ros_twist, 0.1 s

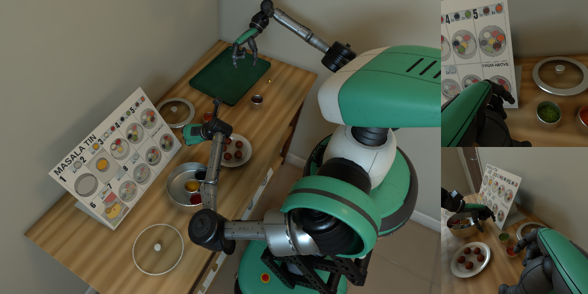R 503 -328 250, -39 47 -79, 77 63 -1, 37, tips 15 11 124, 15 82 126, 6 44 74, -10 40 66, -22 40 59. L 547 -27 100, 18 -38 -91, -91 -42 0, 46, tips 15 -5 124, 15 -88 125, 6 -44 74, -10 -41 65, -22 -39 59. Base. Camera 103 533 999, 30 -50 -81, -86 -51 0

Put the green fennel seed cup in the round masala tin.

right_twist: {linear: {x: 0.000, y: 0.000, z: 0.000}, angular: {x: 0.00, y: 0.00, z: 0.00}}
right_gripper: {position: 0.037}
right_thumb: {thumb_x: 0.000, thumb_y: 0.000, thumb_z: 0.000}
right_index: {index_x: 0.000, index_y: 0.000, index_z: 0.000}
right_middle: {middle_x: 0.000, middle_y: 0.000, middle_z: 0.000}
right_ring: {ring_x: 0.000, ring_y: 0.000, ring_z: 0.000}
right_little: {little_x: 0.000, little_y: 0.000, little_z: 0.000}
left_twist: {linear: {x: 0.130, y: -0.157, z: 0.000}, angular: {x: -0.02, y: -0.02, z: 0.48}}
left_gripper: {position: 0.046}
left_thumb: {thumb_x: 0.000, thumb_y: 0.000, thumb_z: 0.000}
left_index: {index_x: 0.000, index_y: 0.000, index_z: 0.000}
left_middle: {middle_x: 0.000, middle_y: 0.000, middle_z: 0.000}
left_ring: {ring_x: 0.000, ring_y: 0.000, ring_z: 0.000}
left_little: {little_x: 0.000, little_y: 0.000, little_z: 0.000}
cmd_vel: {linear: {x: 0.000, y: 0.000}, angular: {z: 0.00}}
